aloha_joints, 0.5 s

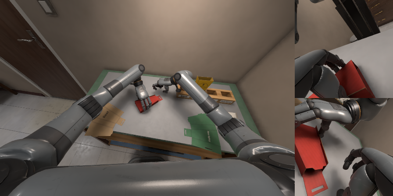R joints 28 34 -27 90 72 -60 -40, 609 -118 55, 8 16 -98, 41 89 18, 28, tips 18 16 108, 27 77 109, 6 44 75, -13 40 67. L joints 54 15 -46 57 94 -106 -106, 499 15 41, -18 -8 -98, 88 44 -20, 83, tips 17 4 124, 28 -97 126, 6 -94 125, -17 -92 121. Torso joints 666. Base. Camera 123 -3 631, 59 -2 -81, -4 -100 0
[0.950, 0.255, -0.807, 0.990, 1.643, -1.855, -1.857, 0.87, 0.017, 0.004, 0.124, 0.028, -0.097, 0.126, 0.006, -0.094, 0.125, -0.017, -0.092, 0.121, 0.481, 0.602, -0.478, 1.574, 1.249, -1.050, -0.699, 0.29, 0.018, 0.016, 0.108, 0.027, 0.077, 0.109, 0.006, 0.044, 0.075, -0.013, 0.040, 0.067, 0.666, 0.000, 0.000, 0.000]

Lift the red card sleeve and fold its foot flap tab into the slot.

[0.878, 0.324, -0.761, 1.130, 1.658, -1.816, -1.896, 0.71, 0.017, -0.010, 0.126, 0.028, -0.089, 0.127, 0.006, -0.089, 0.125, -0.017, -0.088, 0.121, 0.452, 0.587, -0.492, 1.564, 1.217, -1.007, -0.694, 0.29, 0.017, 0.015, 0.108, 0.027, 0.077, 0.109, 0.006, 0.044, 0.075, -0.013, 0.040, 0.066, 0.666, 0.000, 0.000, 0.000]
